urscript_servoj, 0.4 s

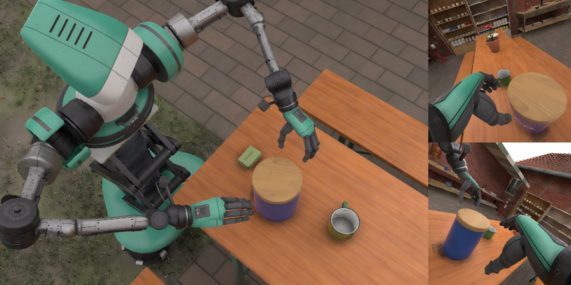R joints 136 48 -132 113 -135 0 -110, 556 -24 237, 25 48 -84, 59 61 52, 96, tips 15 -12 123, 21 104 125, 4 106 125, -12 107 122, -28 103 103. L joints -39 110 49 110 85 -39 56, 579 243 219, 11 -39 -92, -99 -9 -8, 69, tips 15 -5 124, 21 -89 125, 4 -89 126, -12 -89 122, -27 -88 109. Torso joints 193. Camera 901 -324 1446, -38 31 -87, 75 65 -9
servoj([2.3743, 0.8320, -2.2956, 1.9687, -2.3570, 0.0037, -1.9242]) # right
rq_move(0) # right
set_thumb([0.015, -0.012, 0.123]) # right
set_index([0.021, 0.104, 0.125]) # right
set_middle([0.004, 0.106, 0.125]) # right
set_ring([-0.012, 0.107, 0.122]) # right
set_little([-0.028, 0.103, 0.103]) # right
servoj([-0.6721, 1.9255, 0.8637, 1.9241, 1.4812, -0.6864, 0.9768]) # left
rq_move(71) # left
set_thumb([0.015, -0.005, 0.124]) # left
set_index([0.021, -0.089, 0.125]) # left
set_middle([0.004, -0.089, 0.126]) # left
set_ring([-0.012, -0.089, 0.122]) # left
set_little([-0.027, -0.088, 0.109]) # left
set_torso([0.193])

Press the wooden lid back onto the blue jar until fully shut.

servoj([2.3752, 0.8333, -2.2964, 1.9695, -2.3571, 0.0036, -1.9244]) # right
set_index([0.021, 0.106, 0.125]) # right
set_little([-0.028, 0.104, 0.102]) # right
servoj([-0.6848, 1.9279, 0.8491, 1.9244, 1.4617, -0.6620, 0.9882]) # left
rq_move(70) # left
set_middle([0.004, -0.090, 0.126]) # left
set_little([-0.027, -0.091, 0.108]) # left
